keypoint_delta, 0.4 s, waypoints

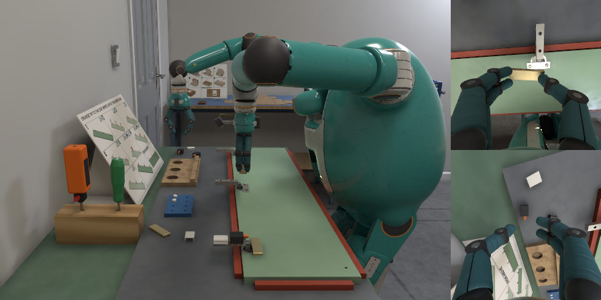R -175 344 1494, 0 100 0, 99 0 -16, 34, tips 0 -26 145, 12 25 147, -12 25 147. L 56 335 1051, 0 100 -1, 11 1 99, 42, tips 0 29 146, 12 -30 146, -12 -30 147. Base. Camera 461, 0 27 96, 100 -1 0

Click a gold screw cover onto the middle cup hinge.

R500501500496499501504499500t500500500i500500500m500501500 L512534532493500485507500515t500477492i500515496m500519494 B500500500
